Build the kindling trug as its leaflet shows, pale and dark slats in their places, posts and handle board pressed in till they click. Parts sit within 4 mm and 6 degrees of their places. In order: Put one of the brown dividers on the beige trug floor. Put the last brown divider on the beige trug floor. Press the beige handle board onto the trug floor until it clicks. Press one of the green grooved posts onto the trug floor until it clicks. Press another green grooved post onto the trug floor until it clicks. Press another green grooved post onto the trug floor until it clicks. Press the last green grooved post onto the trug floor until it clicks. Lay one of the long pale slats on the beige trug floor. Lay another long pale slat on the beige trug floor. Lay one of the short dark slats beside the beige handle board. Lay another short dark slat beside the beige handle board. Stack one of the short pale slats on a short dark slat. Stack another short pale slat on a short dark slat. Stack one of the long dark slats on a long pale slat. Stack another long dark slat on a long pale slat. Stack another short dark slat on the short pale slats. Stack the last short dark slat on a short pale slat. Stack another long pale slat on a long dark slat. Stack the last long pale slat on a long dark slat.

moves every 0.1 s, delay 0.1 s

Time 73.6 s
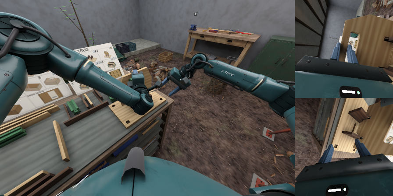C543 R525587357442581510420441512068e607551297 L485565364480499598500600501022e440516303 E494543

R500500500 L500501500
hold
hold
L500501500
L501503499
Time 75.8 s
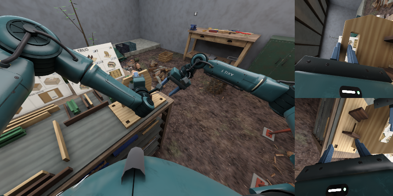C543 R525587357442581510420441512068e607551297 L485568364479499598499600501022e443517304 E494543

L500502500
hold
hold
hold
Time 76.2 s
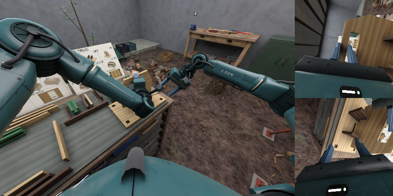C543 R525587357442581510420441512068e607551297 L486569364479499598499600501022e443518304 E494543

L499505499
L498510499500500499500
L499511500
L500510500
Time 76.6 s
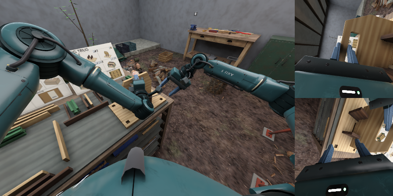C543 R525587357442581510420441512068e607551297 L485571364479499598500600501022e443519304 E494543

L500510499
L500511499
L500510500
L500508500
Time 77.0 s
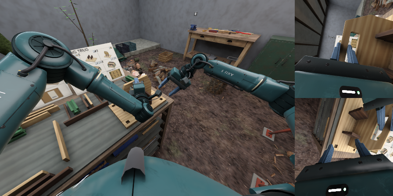C543 R525587357442581510420441512068e607551297 L485576364479499598500600501022e444523305 E494543

L500509500
L500511500
L500511500
hold
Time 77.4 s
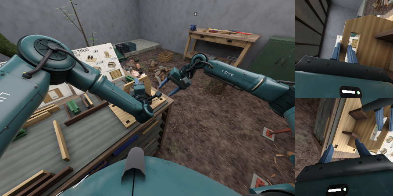C543 R525587358442581510420441512068e607552298 L485576364479497598499600503022e445524306 E494543

hold
L500504500
L500499500
L500497500
hold
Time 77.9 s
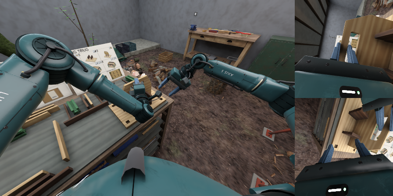C543 R525587357442581510420441512068e607551297 L485576364479499598500600501022e445523305 E494543

hold
L500498500500500500510
L500498500501500500508
hold
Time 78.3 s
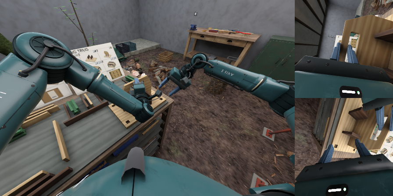C543 R525587357442581509420441512068e607551297 L485576364479499598500600501026e444523305 E494543

hold
L501500493499500500500
L503498479e510489497
L499488472496498499500e507476493
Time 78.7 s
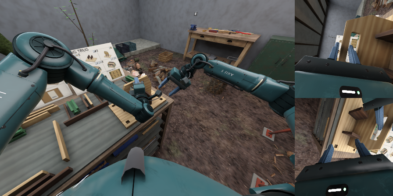C543 R525587357442581510420441512068e607551297 L485575363479499598500600501030e444523305 E494543

L490472474492495498500e488466489
L477465478488493497500
L466466479487493497500
L458473479486493497500
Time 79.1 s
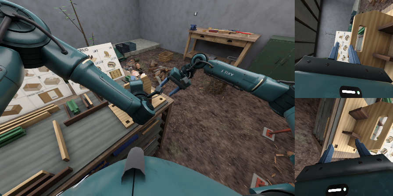C543 R525587357442581509420441512068e607551297 L481565352473510596503599490030e440510301 E494543

L452481480486492496500
L447488482487492496500
L445495484487492497500e446490470
L445500485486492497500e446500469
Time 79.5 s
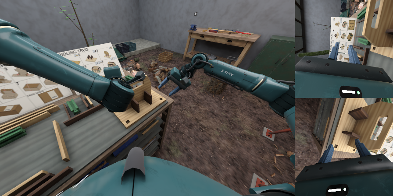C543 R525586357442581510420441512068e607551297 L461556343464531588511595471030e417500291 E494543

L446502485486492496500
L445503485487493496500
L445503485487493497500
L445503484487492497500
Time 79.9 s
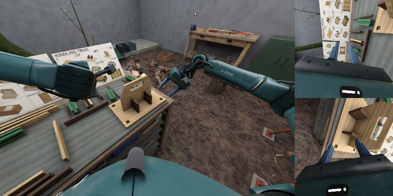C543 R525587357442581509420441512068e607551297 L437557337458550575520586454030e393502276 E494543

L446502485487492497500
L446502485487492497500e471518460
L446502484487492497500e475522462
L446502484486493497500
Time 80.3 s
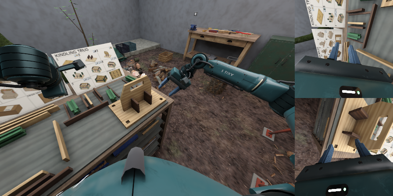C543 R525587357442581509420441512068e607551297 L413558330453566559530574440030e377510257 E494543

L445502484486493497500
L446501484487492497500
L446501484487492498500
L447502484487493498500
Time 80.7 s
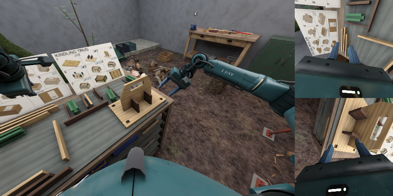C543 R525586357442581510420441512068e607551297 L389559323452579538540559430030e369521244 E494543

L447505484487493497500
L448510485487493497500
L450518485486492497500
L455526486486492498500
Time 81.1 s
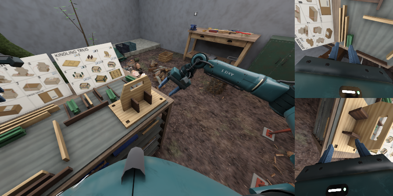C543 R525586357442581510420441512068e607551297 L365562316453587517551542425030e366528238 E494543

L459533487487493498500
L464539488487493497500
L469544489487493497500e501505515
L474546491487493497500e502506519
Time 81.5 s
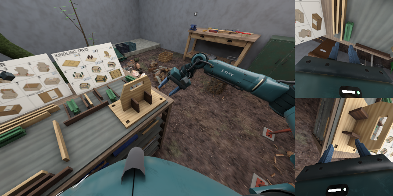C543 R525586357442581510420441512068e607551297 L347576310457590492561523424030e366530240 E494543

L478548492487493497500e504505524
L483545493489494498500e504509524
L487540494490495498500
L491528496493496498500
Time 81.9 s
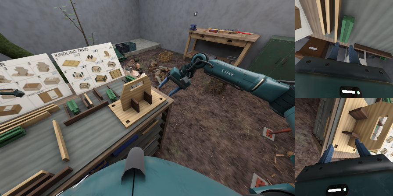C543 R525586357442581510420441512068e607551297 L337596306462588471569506428030e368533249 E494543

L496512499
L500502500
hold
hold
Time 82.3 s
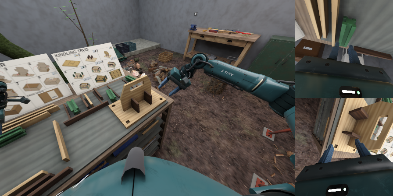C543 R525587357442581510420441512068e607551297 L334604305465586464572500431030e369535255 E494543

L500500500500500500513
hold
hold
hold
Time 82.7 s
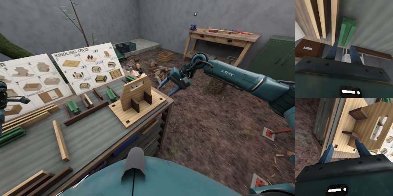C543 R525587357442581510420441512068e607551297 L334604305465586464572500431042e369535254 E494543

L500502501
L502505502
L503507502
L502508502
